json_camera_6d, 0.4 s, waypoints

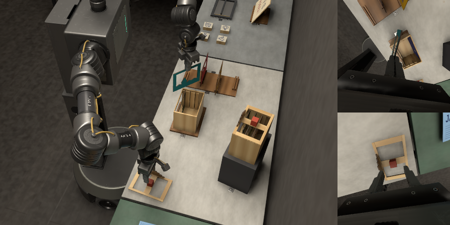R -80 259 1528, -1 65 76, -38 70 -60, 54. L 87 -206 1684, 0 62 78, 50 67 -54, 2. Camera 1428, 0 -65 -76
{"right": {"position": [-0.080, 0.259, 1.528], "rotation": [0.925, 0.294, -0.240, -0.380, 0.701, -0.604], "gripper": 0.054}, "left": {"position": [0.087, -0.206, 1.684], "rotation": [0.865, -0.395, 0.311, 0.502, 0.675, -0.541], "gripper": 0.002}}

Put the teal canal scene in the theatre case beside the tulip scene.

{"right": {"position": [-0.080, 0.258, 1.528], "rotation": [0.925, 0.294, -0.240, -0.380, 0.701, -0.604], "gripper": 0.054}, "left": {"position": [0.086, -0.155, 1.651], "rotation": [0.411, -0.717, 0.562, 0.911, 0.323, -0.255], "gripper": 0.000}}
